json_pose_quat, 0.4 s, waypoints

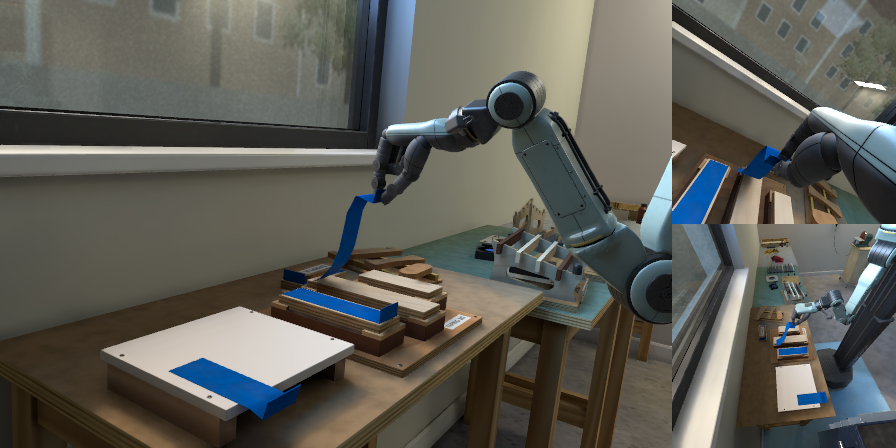R 571 122 195, 39 -4 -92, 89 -24 39, 0, tips 20 50 148, 23 64 150, 8 54 75, -14 52 67. Base. Camera 162 986 304, 49 -85 -18, -86 -51 8
{"arm": {"position": [0.571, 0.122, 0.195], "rotation": [0.136, 0.774, 0.601, 0.145], "gripper": 0.000, "thumb": [0.020, 0.050, 0.148], "index": [0.023, 0.064, 0.150], "middle": [0.008, 0.054, 0.075], "ring": [-0.014, 0.052, 0.067]}, "base": [0.000, 0.000, 0.000]}

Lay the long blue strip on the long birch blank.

{"arm": {"position": [0.577, 0.112, 0.193], "rotation": [0.122, 0.778, 0.604, 0.125], "thumb": [0.022, 0.060, 0.145], "index": [0.024, 0.054, 0.146]}}
